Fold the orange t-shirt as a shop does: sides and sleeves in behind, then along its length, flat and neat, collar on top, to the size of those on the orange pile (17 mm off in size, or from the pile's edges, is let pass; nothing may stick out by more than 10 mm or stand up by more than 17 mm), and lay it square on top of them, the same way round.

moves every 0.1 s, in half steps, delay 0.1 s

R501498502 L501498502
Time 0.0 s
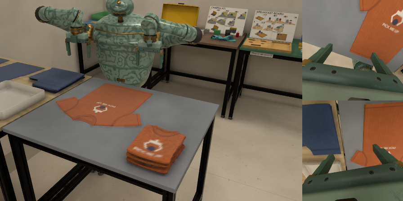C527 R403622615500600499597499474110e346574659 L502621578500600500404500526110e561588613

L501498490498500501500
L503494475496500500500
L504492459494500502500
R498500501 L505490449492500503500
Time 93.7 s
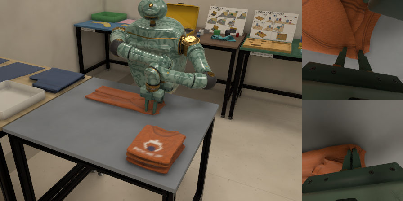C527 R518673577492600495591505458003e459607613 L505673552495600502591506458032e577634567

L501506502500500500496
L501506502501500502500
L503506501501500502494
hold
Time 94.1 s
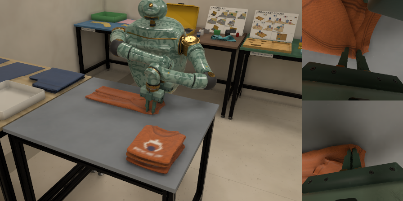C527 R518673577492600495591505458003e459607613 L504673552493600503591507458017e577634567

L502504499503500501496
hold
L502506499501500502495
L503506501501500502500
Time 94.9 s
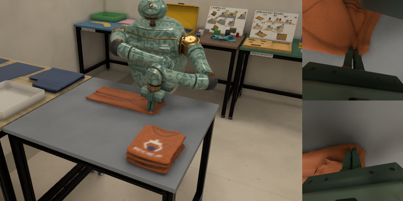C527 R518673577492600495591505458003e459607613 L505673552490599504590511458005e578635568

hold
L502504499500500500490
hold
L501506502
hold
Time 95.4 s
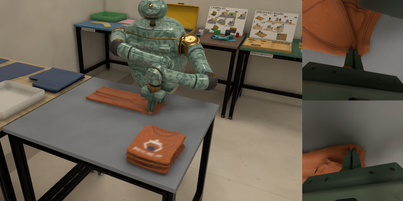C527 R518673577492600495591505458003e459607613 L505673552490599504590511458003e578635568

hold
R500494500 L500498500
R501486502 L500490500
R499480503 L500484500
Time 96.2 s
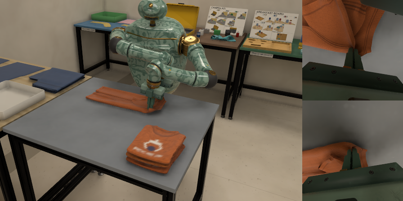C527 R517667577493600494591504458003e458604613 L504667552491600504590510458002e578632567

R495468503 L495468503
R493466504499500498500 L491466504499500498500
R493464507 L491464504499500498500
R488462508499500498500 L487462506500500496500
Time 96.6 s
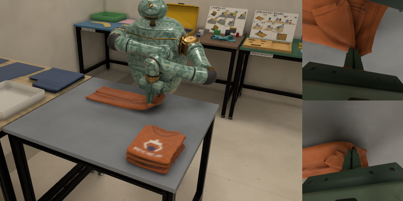C527 R516659578494600494591503458003e456599613 L503660552493600503590508458002e576626565

R487460509 L485462507
R483462511501500497500 L484462508498500497500
R482462512500500496500 L482462509497500495500
R479460511498500494500 L479462509496500493500
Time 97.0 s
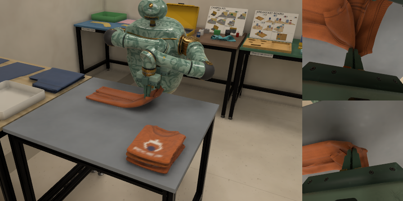C527 R513651580495600493591501458003e451594614 L499652554496600502591504458002e571619563

R477460512498500494500 L478460510496500491500
R475462514497500492500e457492507 L474462512496500491500
R474464515496500493500 L473464513496500491500
R470466517496500493500 L470466512496500491500
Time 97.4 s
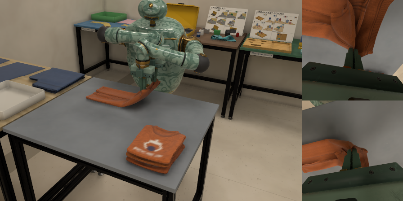C527 R507641583502600490591494459003e440590617 L493643556504600499591496458002e561607562

R470466517497500492500 L470466512495500492500
R469470518497500492500 L468470516495500492500
R468472516497500492500 L468472516496500491500
R466474517497500492500 L467474515496502491500e453452516
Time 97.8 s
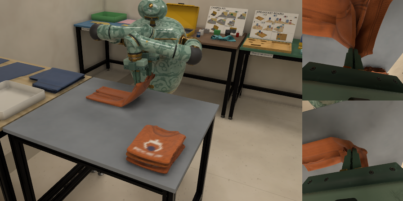C527 R500635587508599487590488459003e429588620 L486636559511599495590488458002e551598564

R466476517497500492500 L465476516496500493500
R466480517497500492500 L466478517496500493500
R466482517497502492500 L468482516496500493500
R468486516498502494500 L469484515496500493500
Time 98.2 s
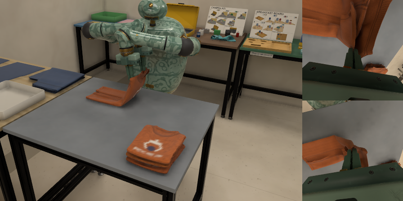C527 R493630590513598485589482459003e421588623 L480632562516598493589482459002e544591567

R469486515497500495500 L469486515496500493500
R471488514497500495500 L472488516497500495500
R471490514498500494500 L472492516497500495500
R473492513498500494500 L474492512497500495500
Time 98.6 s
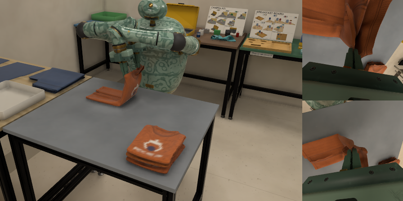C527 R486628593518597482588476459003e412588628 L473630565521597490588477459002e534587572

R475494514498500497500e470514517 L476494511497500495500
R479496511498500497500 L479496511498502497500
R480498510500500496500 L480496510498502497500
R482498509 L482496509498500497500
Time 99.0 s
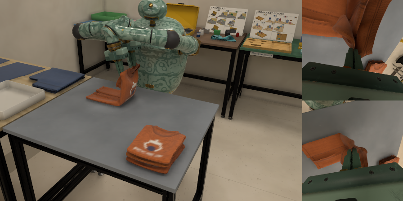C527 R481627596521596481587472460003e405591632 L468629568524596488587473459002e527585576

R487498509499500498500 L487498509498500497500
R494498506 L493498504
hold
hold
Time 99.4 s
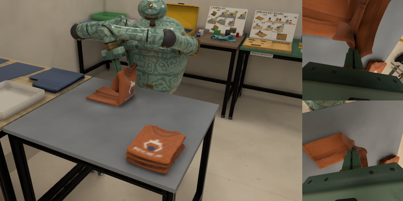C527 R478627597523595480587471460003e401592635 L465628569526596487587471460002e523584579

hold
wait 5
R498498501497500499500 L501496502503506498500
R498496501494500499500 L502494503505514497500
R501496502496500500500 L500494504505522497500e499494503
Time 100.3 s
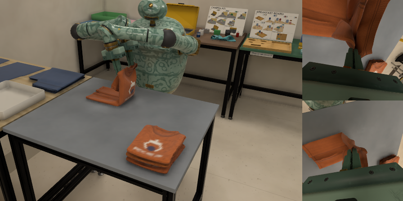C527 R478626597523595480587471460003e401592635 L465628569526596488586471457002e523584579

R501498502495502503500 L501496502507526496500
R501500502495504503500 L502498499507528496500e498500501
R501500502494502502500 L500500500509532496500e501496502
R501500502492502503500 L499500503509532496500
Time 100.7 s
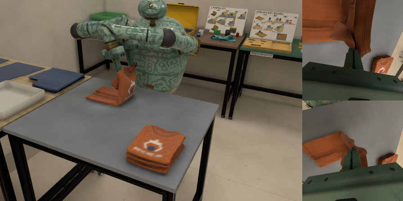C527 R478626597521595476587470460003e401591636 L465628569527595488575471441002e523584579

R501498502492504503500 L501498502508532497500e500496500
R501498502495502503500 L501498502508530497500
R501498502495502503500 L501498502508528497500e502500499
R500498500494502502500 L500500500505522497500
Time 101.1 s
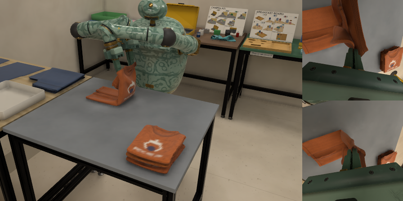C527 R478626597519594471587470460003e401590636 L465628569527596488558474423002e523583579

L500498500503516498500e499494503
R501500502498500501500 L501498502503510498500
R501500502
hold
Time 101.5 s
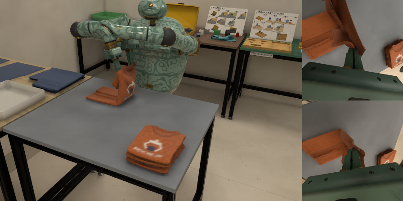C527 R478626597517593468586470460003e401590636 L465628569527595488547476415002e523583579

hold
hold
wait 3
R503498501 L503498501
R504498500 L504498500 B500498500
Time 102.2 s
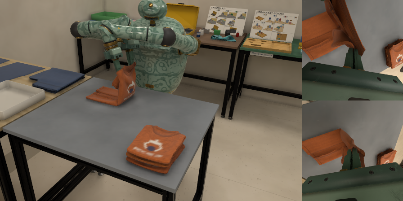C527 R478626597517593468587470460003e401590636 L465628569527595488546476415002e523583579

R508500497 L506498498 B500496500
R508500497 L508500497 B500495500
R512498497 L512500497 B500494500
R516498495 L516498495 B500493500
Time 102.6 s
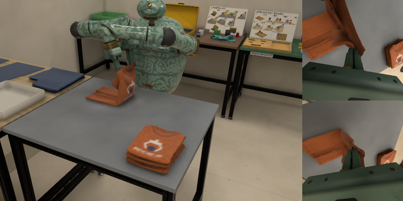C527 R478626597517593468587470460003e401590635 L465628569527595488546476415002e523583579

R516500495 L516498495 B500492500
R517500494 L517498494 B500490500
R519498493 L519498493 B500489500
R522498493 L522498490 B500488500
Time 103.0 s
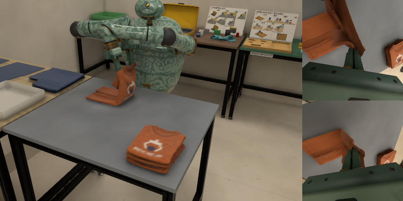C527 R478626597517593468587470460003e401589635 L465628569527595488546476415002e523582579

R525498491 L525498491 B500488500
R525498491 L525498491 B500487500
R527500490 L527500490 B500485500
R527500490 L527500490 B500485500
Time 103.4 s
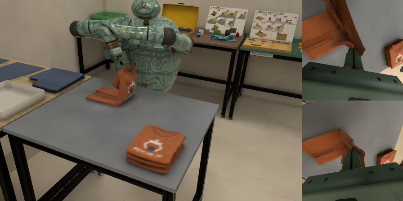C527 R478626597517593468587470460003e401588633 L466628569527596488547476415002e523582579

R528498489 L528498489 B500485499
R530498488 L530498488 B500484499
R530498488 L530498488 B500484500
R528498489 L528498489 B500484500
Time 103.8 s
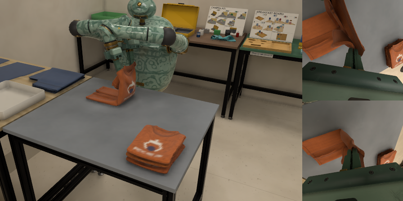C527 R478626597517593468587470460003e400587633 L465628569527596488546476415002e523582579

R532500487 L530498488 B500483500
R530500488 L530498488 B500483500
R528498489 L530498488 B500484500
R531498489 L530500488 B500484500
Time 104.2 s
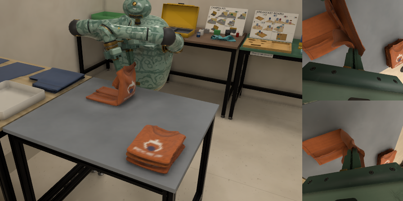C527 R478626597517593468587470460003e400586633 L465628569527596488546476415002e523582580

R531498489e530502488 L531500489 B500484500
R527498490e526508488 L528498489 B500485500
R526500488e527504490 L527498490 B500486500
R527500490 L527498490 B500486500
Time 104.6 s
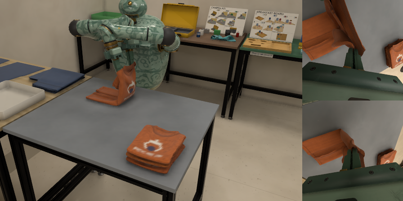C527 R478626597517593468587470460003e400587634 L465628569527596488546476415002e523583581

R525498491 L522498490 B500487500
R522498490 L521498491 B500488500
R521500491 L522500490 B500488500
R520498494 L519500493 B500489500
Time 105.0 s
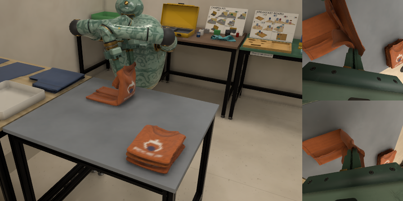C527 R478626597517593468587470460003e401586634 L465628569527595488546476415002e522583583

R516498495 L516498495 B500491500
R514498496 L514498496 B500493500
R514500496 L514498496 B500494500
R511500498 L511498498 B500494500
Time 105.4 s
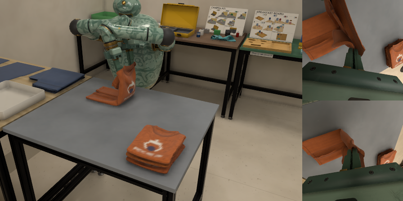C527 R478626597517593468587470460003e401586635 L465628569527595488546476415002e522584584

R506498498 L506498498 B500496500
R503498498 L504498500 B500498500
L504500500
hold
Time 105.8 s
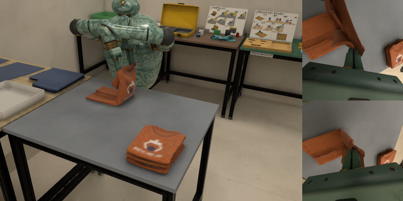C527 R478626597517593468587470460003e401586636 L465628569527595488546476415002e522584585

hold
hold
hold
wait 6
R493498504499500498500 L493498504
